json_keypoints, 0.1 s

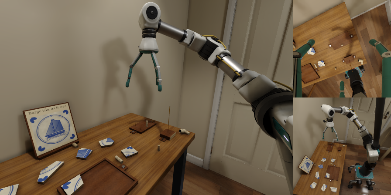R 589 -126 217, -1 0 -100, -87 -50 1, 175, tips 0 -96 200, 83 48 200, -83 48 200. Camera 281 399 313, 50 -83 -24, -85 -52 3
{"arm": {"points": [590.3, -126.8, 336.9, 673.5, -78.0, 216.1, 504.4, -174.8, 217.7], "thumb": [0.0, -96.2, 199.6], "index": [83.2, 48.0, 199.6], "middle": [-83.2, 48.0, 199.6]}}

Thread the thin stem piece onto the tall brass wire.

{"arm": {"points": [590.3, -127.1, 323.2, 670.4, -80.0, 202.4, 507.4, -173.4, 204.0], "thumb": [0.0, -88.7, 199.6], "index": [76.7, 44.5, 199.6], "middle": [-76.7, 44.5, 199.6]}}
